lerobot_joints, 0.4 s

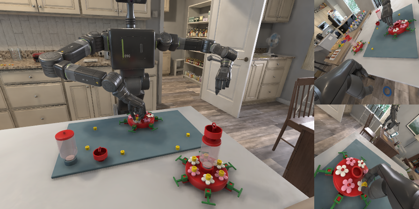R joints 71 39 -90 99 93 -48 -34, 420 -58 69, 0 0 -100, 7 100 0, 8, tips 15 36 125, 24 59 126, 7 58 125, -10 42 58, -22 41 52. L joints 36 85 -41 100 108 -55 -40, 412 413 164, 0 -1 -100, -70 71 -1, 16, tips 15 -25 125, 15 -69 125, 6 -43 74, -10 -41 65, -22 -39 60. Torso joints 329. Base. Camera 1160 -195 462, -87 29 -39, 31 95 2
{"right_j1.pos": 71.4, "right_j2.pos": 39.3, "right_j3.pos": -89.8, "right_j4.pos": 98.9, "right_j5.pos": 92.9, "right_j6.pos": -47.6, "right_j7.pos": -34.3, "right_grip.pos": 8, "right_thumb_x.pos": 15.3, "right_thumb_y.pos": 35.7, "right_thumb_z.pos": 124.9, "right_index_x.pos": 24.3, "right_index_y.pos": 59.3, "right_index_z.pos": 125.6, "right_middle_x.pos": 6.8, "right_middle_y.pos": 57.6, "right_middle_z.pos": 125.4, "right_ring_x.pos": -10.1, "right_ring_y.pos": 41.9, "right_ring_z.pos": 57.6, "right_little_x.pos": -21.5, "right_little_y.pos": 40.8, "right_little_z.pos": 52.4, "left_j1.pos": 36.3, "left_j2.pos": 85.1, "left_j3.pos": -40.7, "left_j4.pos": 100.2, "left_j5.pos": 108.4, "left_j6.pos": -55.1, "left_j7.pos": -40.3, "left_grip.pos": 17, "left_thumb_x.pos": 14.7, "left_thumb_y.pos": -24.9, "left_thumb_z.pos": 124.7, "left_index_x.pos": 15.0, "left_index_y.pos": -68.8, "left_index_z.pos": 125.2, "left_middle_x.pos": 6.4, "left_middle_y.pos": -43.4, "left_middle_z.pos": 74.3, "left_ring_x.pos": -10.1, "left_ring_y.pos": -40.7, "left_ring_z.pos": 65.5, "left_little_x.pos": -21.6, "left_little_y.pos": -39.3, "left_little_z.pos": 59.6, "t1.pos": 329.1, "forward.pos": 0.0, "left.pos": 0.0, "turn_left.pos": 0.0}

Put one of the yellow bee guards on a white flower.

{"right_j1.pos": 71.4, "right_j2.pos": 39.3, "right_j3.pos": -89.8, "right_j4.pos": 98.9, "right_j5.pos": 92.9, "right_j6.pos": -47.6, "right_j7.pos": -34.3, "right_grip.pos": 14, "right_thumb_x.pos": 15.3, "right_thumb_y.pos": 33.1, "right_thumb_z.pos": 125.0, "right_index_x.pos": 24.0, "right_index_y.pos": 61.7, "right_index_z.pos": 125.8, "right_middle_x.pos": 6.8, "right_middle_y.pos": 60.1, "right_middle_z.pos": 125.5, "right_ring_x.pos": -10.5, "right_ring_y.pos": 41.4, "right_ring_z.pos": 58.0, "right_little_x.pos": -21.1, "right_little_y.pos": 40.9, "right_little_z.pos": 52.4, "left_j1.pos": 36.3, "left_j2.pos": 85.1, "left_j3.pos": -40.7, "left_j4.pos": 100.2, "left_j5.pos": 108.4, "left_j6.pos": -55.1, "left_j7.pos": -40.3, "left_grip.pos": 17, "left_thumb_x.pos": 14.8, "left_thumb_y.pos": -24.9, "left_thumb_z.pos": 124.8, "left_index_x.pos": 14.4, "left_index_y.pos": -69.3, "left_index_z.pos": 125.2, "left_middle_x.pos": 6.3, "left_middle_y.pos": -43.7, "left_middle_z.pos": 73.9, "left_ring_x.pos": -10.2, "left_ring_y.pos": -40.8, "left_ring_z.pos": 65.6, "left_little_x.pos": -20.7, "left_little_y.pos": -39.3, "left_little_z.pos": 58.9, "t1.pos": 329.1, "forward.pos": -0.1, "left.pos": -0.1, "turn_left.pos": 0.0}
